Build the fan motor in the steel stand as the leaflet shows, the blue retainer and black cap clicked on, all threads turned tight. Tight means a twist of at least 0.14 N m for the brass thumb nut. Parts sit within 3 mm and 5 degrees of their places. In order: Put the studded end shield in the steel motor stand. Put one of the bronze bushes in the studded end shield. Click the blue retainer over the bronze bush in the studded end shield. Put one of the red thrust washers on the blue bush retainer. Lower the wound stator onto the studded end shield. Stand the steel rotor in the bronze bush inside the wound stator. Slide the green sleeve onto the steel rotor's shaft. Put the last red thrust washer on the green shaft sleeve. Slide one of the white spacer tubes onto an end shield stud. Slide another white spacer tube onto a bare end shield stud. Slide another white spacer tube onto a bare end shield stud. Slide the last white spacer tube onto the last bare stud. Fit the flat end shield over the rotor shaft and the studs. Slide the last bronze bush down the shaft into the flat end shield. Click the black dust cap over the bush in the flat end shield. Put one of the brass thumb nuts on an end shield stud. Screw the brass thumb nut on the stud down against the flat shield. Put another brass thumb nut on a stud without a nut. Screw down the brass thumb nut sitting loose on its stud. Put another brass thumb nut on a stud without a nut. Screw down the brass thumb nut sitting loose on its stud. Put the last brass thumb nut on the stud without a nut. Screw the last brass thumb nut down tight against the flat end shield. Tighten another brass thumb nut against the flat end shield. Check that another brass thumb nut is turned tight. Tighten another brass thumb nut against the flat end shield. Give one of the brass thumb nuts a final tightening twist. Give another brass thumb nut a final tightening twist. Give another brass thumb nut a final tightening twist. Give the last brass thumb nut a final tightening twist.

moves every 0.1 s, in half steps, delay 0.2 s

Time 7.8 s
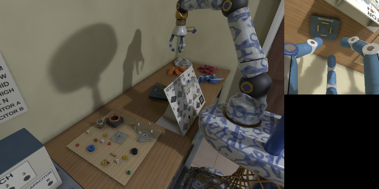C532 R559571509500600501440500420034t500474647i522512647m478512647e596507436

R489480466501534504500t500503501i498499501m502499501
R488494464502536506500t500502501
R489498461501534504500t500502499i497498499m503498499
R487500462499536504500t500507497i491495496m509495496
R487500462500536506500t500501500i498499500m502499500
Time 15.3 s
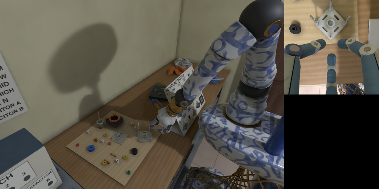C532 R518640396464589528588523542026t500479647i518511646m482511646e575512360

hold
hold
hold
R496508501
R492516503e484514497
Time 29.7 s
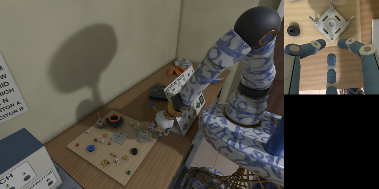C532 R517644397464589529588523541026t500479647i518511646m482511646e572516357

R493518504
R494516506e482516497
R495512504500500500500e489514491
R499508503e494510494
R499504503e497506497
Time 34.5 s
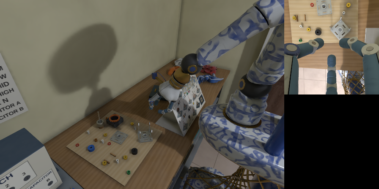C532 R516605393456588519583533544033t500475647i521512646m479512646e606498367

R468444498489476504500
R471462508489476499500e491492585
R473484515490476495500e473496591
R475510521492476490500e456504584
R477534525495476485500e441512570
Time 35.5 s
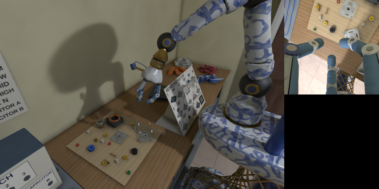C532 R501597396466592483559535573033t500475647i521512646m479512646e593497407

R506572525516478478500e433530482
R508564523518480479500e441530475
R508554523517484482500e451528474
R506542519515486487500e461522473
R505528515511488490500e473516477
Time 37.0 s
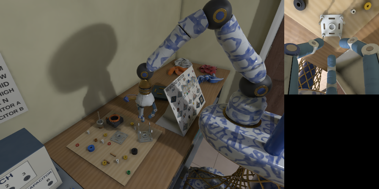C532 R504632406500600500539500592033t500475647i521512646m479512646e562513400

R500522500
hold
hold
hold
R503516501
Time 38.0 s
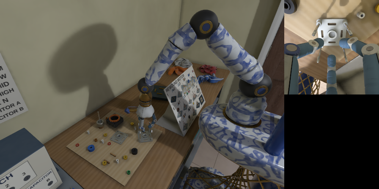C532 R504649406500600500539500592033t500475647i521512646m479512646e555521401

R500542500
R500540500
R500536500
R500528500
R500516500
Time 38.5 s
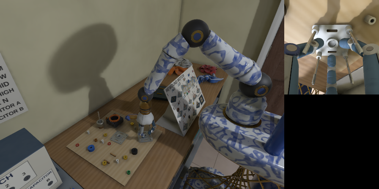C532 R504660406500600500539500592033t500475647i521513646m479512646e549528401

hold
Ri501500500
hold
Rt500503500i498498500m502499500
Rt500505500i496497500m504498500
Rt500505500
Rt500505500i496498500m504498500
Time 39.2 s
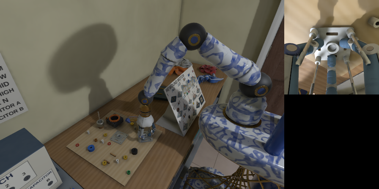C532 R504663406499600500539500592033t500476647i521513646m479512646e547531401

Rt500505500i496498500m504497500
Rt500505500i496497500m504497500
Rt500501499i498499499m501499499
Rt500507496i490494495m509494495
Rt500514492i482489489m518490489
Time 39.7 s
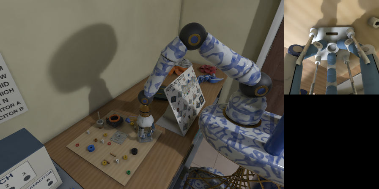C532 R504663406499600500539500592021t500482647i517510647m484510647e547531401

Rt500518491i477487486m522487486
hold
Rt500510495i483492490m516491490
Rt500511494i482491489m517490489
Rt500512493i481490488m518490488
hold
R500500500
R502482499
R502454499500502500500
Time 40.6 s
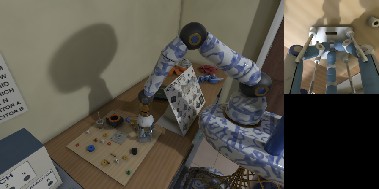C532 R504663406499600500539500592011t500488644i513507645m487507644e547530401

R502426499500504500500
R500406500500506500500e546444497
R500396500502506499500e552442497
R500392500501506497500e554446492
R500388500499506498500
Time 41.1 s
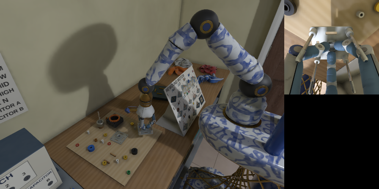C532 R504645406499600500542500591011t500488644i513507645m487507644e555520400

R501390502500506500500
R503392509500506500500
R506394519499506498500
R513402540499506498500
R518416561499506498500
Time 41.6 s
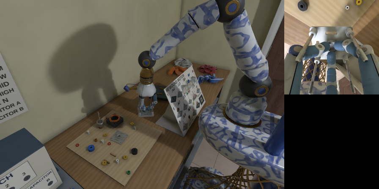C532 R505615408499600501547500588011t500488644i513506645m487507644e571507398

R525436582499506498500
R530458596499506498500
R530478602500506500500
R531490606502506499500
R533496605502506499500
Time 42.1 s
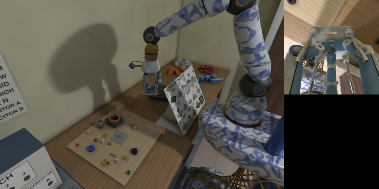C532 R511597428499600500552501586011t500488644i513506645m487507644e582501403

R532498603500506500500
R532498603500506500500
R532498603502506499500
R534498602502506499500
R534500602502506499500
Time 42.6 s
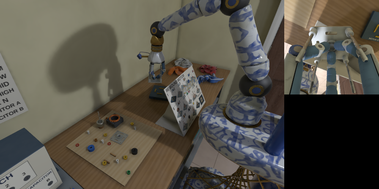C532 R520596457499600500557501582011t500488644i513506645m487507644e582502412

R532500603502506499500
R532498603500506500500
R532498603501506502500
R532500603503506501500
R532504603502506499500
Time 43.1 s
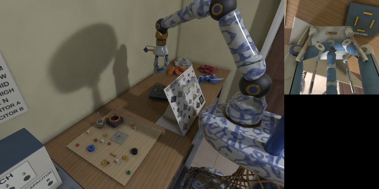C532 R529596486499600500561501579011t500488644i513506645m487507644e579508425

R532512603502506499500
R530530597502506499500
R527550586503506501500
R521572569501506502500
R515588550501506502500
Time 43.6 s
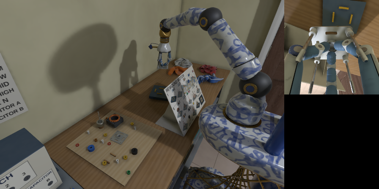C532 R538601514500600500566500575011t500488644i513506645m487507644e577521442

R507600527503506501500
R502606512503506501500
R499606503502506499500
R498606501502506499500
R497594499503506501500
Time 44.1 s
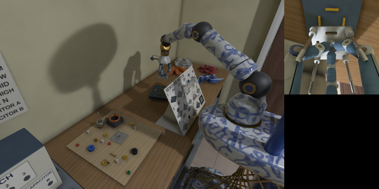C532 R541628524499600500570501571011t500488644i513506645m487507644e575537454

R499578496
R499560496501502502500
R499542498500502500500
R499520498
hold
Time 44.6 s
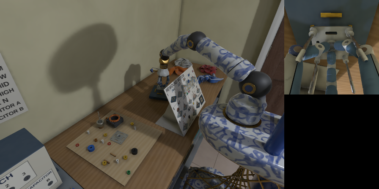C532 R540649524499600501573500569011t500488644i513506645m487507644e572548459

R500498500
hold
hold
R492500503501500502500
R487502504
R491502503
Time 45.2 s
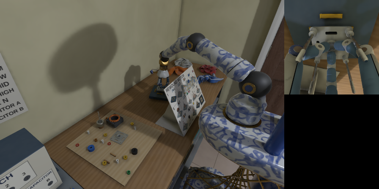C532 R540652524499600501573500568011t500488644i513506645m487507644e571550459

hold
hold
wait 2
R500502500503500501500
R500508500
R502512499501498502500
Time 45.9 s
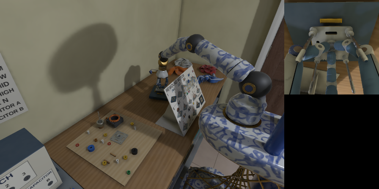C532 R538653525498600501573501568011t500488644i513506645m487507644e571552460

R502514499
R500512500
R498508501
R500508500
R502510499
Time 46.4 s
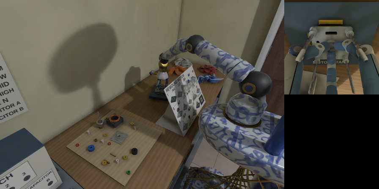C532 R538656525497600502572501569011t500488644i513506645m487507644e571553460

R499510498
R500508500
R500504500
hold
hold
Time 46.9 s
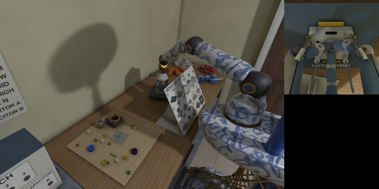C532 R538659525497600502572501569011t500487644i513506645m487507644e570555461

R500502500t500511494i484492489m516491490
Rt500502498i493497495m507497496
Rt500491501i505504500m495503501
Rt500488503i509506502m491506503
Rt500487503i510507503m489507503
Rt500492502i506504502
Rt500498500m498502500
hold
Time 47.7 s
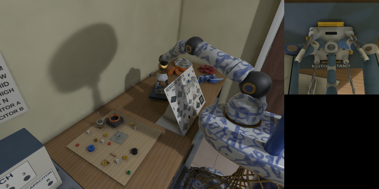C532 R538659525497600502572501569033t500475647i521512647m479512647e570555461

Rm501499500
Rt500501500
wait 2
R500482500
R502462499
R502444499
R500434500
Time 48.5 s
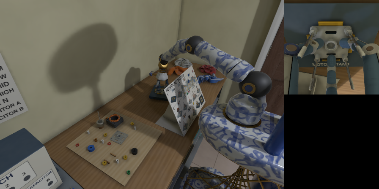C532 R538656525497600502572501569034t500475646i522513647m478512647e571554460

R500432500
R502438499
R502448499
R500460500
R500478500
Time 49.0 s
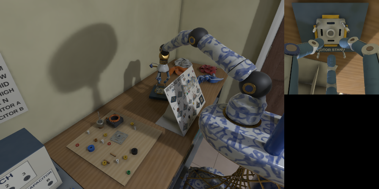C532 R538639525497600502572501569034t500475646i522513647m478512647e572543457

hold
hold
hold
B501503500
B503513500
B506525500
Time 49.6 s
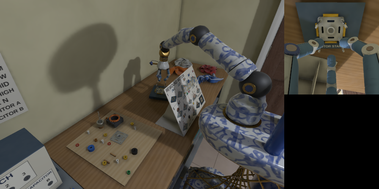C532 R538635525497600502572501569034t500475646i522513647m478512647e573541456

B508537500
B510546501
B511552501
B512556500
B512556500
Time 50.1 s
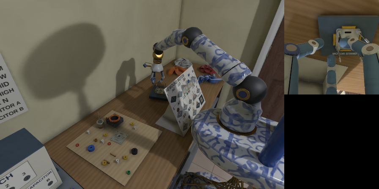C532 R524635512497600502572501569034t500475646i522513647m478512647e560541445

B511552501
B510545500
B508536500
B505524500
B502511500
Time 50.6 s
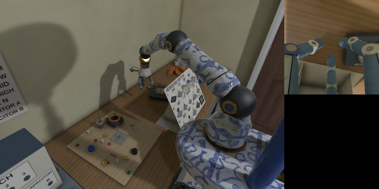C532 R502635493497600502572501569034t500475646i522513647m478512647e538541425

hold
hold
hold
hold
hold
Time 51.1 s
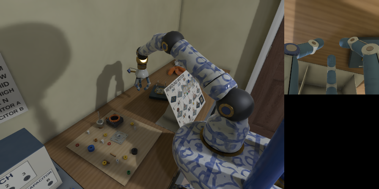C532 R499635490497600502572501569034t500475646i522513647m478512647e533541421

R494480496500498500500t500502500i498499500m502499500
R485464488500494500500t500501499i498499499m502499499
R462480468500486500500t500504499i494496498m506497498
R437504449499480498500t500501500i499499500m501500500
R425518438499478498500t500502500i497498499m503498499
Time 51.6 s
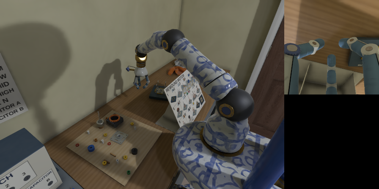C532 R496630488497600502570501572031t500477646i520512646m480511646e533539419

R422522435499476498500t500500501i500500501m500500501
R422522435499476498500t500501500i499499500m501499500
R420522436500476500500t500504499i495497498m505497498
R420522436500476500500t500501500i499500500m501500500
R422522435499476498500t500503499i496498499m504498499
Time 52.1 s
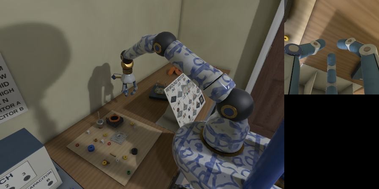C532 R475636470499600501552500585025t500479646i518510646m482510646e524540412

R420522436499476498500t500499501i503502502m497502502
R420524436500476500500
R425530438500476500500
R431540443500476500500
R449554460498478501500
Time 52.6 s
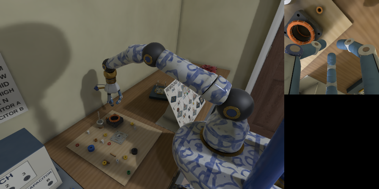C532 R453643452500600501530499595024t500480646i517510647m483510647e513549404

R472560478498482501500
R489554491501490502500
R497538497
R500520500
hold
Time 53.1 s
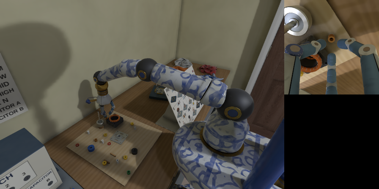C532 R444657444500600500515500599025t500480647i518510647m482510647e506564402

hold
hold
hold
R497510497
R494522496
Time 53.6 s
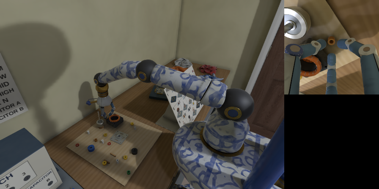C532 R444658444500600500516500599025t500480647i518510647m482510647e506565402

R497524497
R499518498
R500510500
R500508500
hold
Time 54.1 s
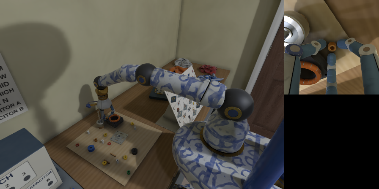C532 R443663444500600500516500599025t500480647i518510647m482511647e506569402

Rm500499500
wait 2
Rt500505500i495497500m504497500
hold
Rt500505500i495497500m505497500
Rt500505500i495497500m505497500
Rt500505500i495497500m505497500
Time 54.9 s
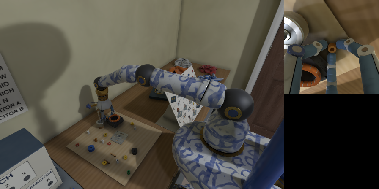C532 R443664444500600500516500599018t500483647i515509647m485509647e506570402

Rt500501500i498499499m502498499
Rt500504497i494496496m506496496
Rt500507495i490494493m510494493
Ri490495494
Rt500507497i491496495m509495495
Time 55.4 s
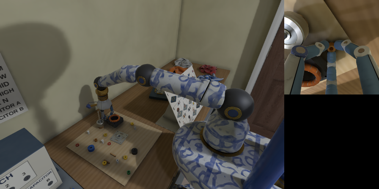C532 R443664444500600500516500599012t500486647i512507648m488507648e506570402

hold
hold
R500482500
R500464500
R502450499
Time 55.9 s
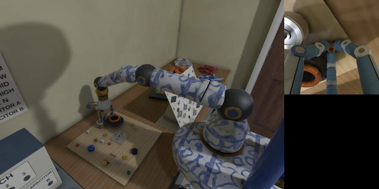C532 R443664444500600500516500599010t500486646i511506646m488507646e506570402

R502440499
R500438500
R500444500
R500454500
R502466499
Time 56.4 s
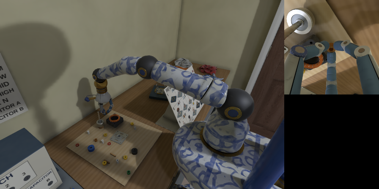C532 R443650444499600500516500599010t500486646i511506646m488507646e507559401

R502480499
R500494500
hold
hold
hold
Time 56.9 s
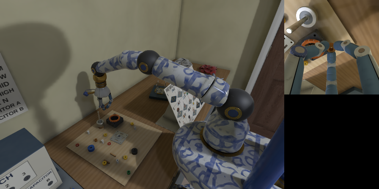C532 R443642444500600500515500599010t500486646i511506646m488507646e508555400

B500492500
B500479500
B500466501
B500458501
B500457501
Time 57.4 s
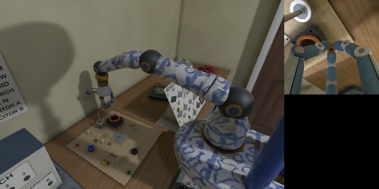C532 R445643447500600501515500599010t500486646i511506646m488507646e510555403

B500462500
B500470500
B500485500
hold
hold
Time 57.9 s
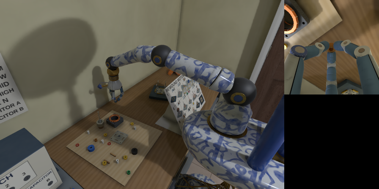C532 R458642465500600500515500599010t500486646i511506646m488507646e522555420

hold
Ri492495496
hold
hold
hold
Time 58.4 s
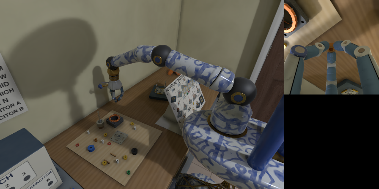C532 R458643465500600500515500599010t500486646i511506646m488507646e523555421

R503478501500502500500
R508456506500504500500
R530452522500510500500
R555460541501516502500
R574476554501518502500
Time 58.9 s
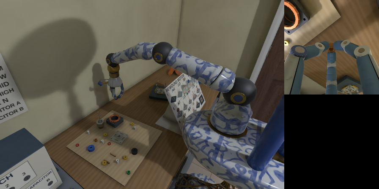C532 R459638465500600500517500599010t500486646i512506646m488507646e524552421

R583492559500518500500
R584500563498518501500
R584500565498518501500
R586498562500520500500
R586500562501520502500
